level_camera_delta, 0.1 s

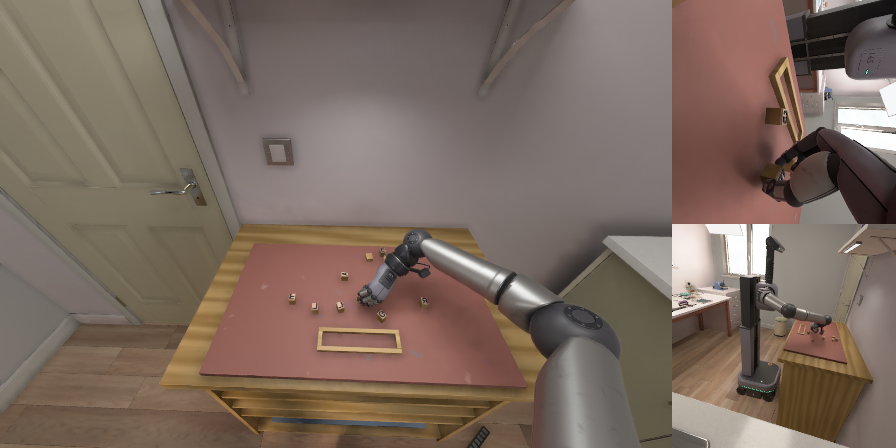R 74 554 355, -52 82 24, -42 0 -91, 10, tips 12 22 105, 13 54 106, 5 37 61, -8 34 54. Base. Head 0 40. Camera 1441, 0 64 76, 100 0 0

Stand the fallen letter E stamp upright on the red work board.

R500496501500500500505t500496500i500504500m500500500r500500499 B500500500 E500500
